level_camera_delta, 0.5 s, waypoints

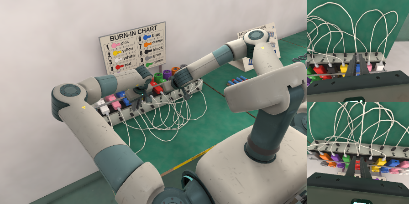R 42 686 954, -26 74 62, -92 1 -39, 16. L -132 696 835, -24 92 30, -79 0 -61, 12. Base. Camera 1657, -3 62 78, 100 5 0

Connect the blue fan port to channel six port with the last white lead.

R458592518500487501484 L480520545501517500488 B500500500
